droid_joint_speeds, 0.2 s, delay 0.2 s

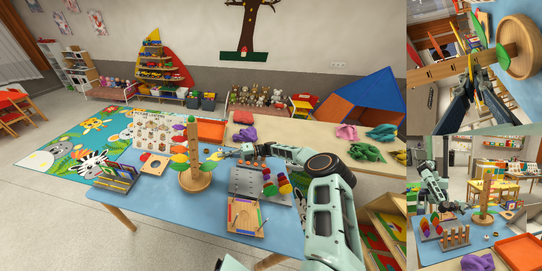R joints 5 81 37 60 34 79 -39, 497 369 193, -52 83 -22, 15 -16 -98, 3. Torso joints 387. Base. Camera -8 179 794, 65 40 -64, 52 -85 0

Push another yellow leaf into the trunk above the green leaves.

[-0.04, -0.03, 0.04, 0.21, 0.04, -0.21, -0.07, 1.00, 0.000, 0.000, 0.000, 0.00]
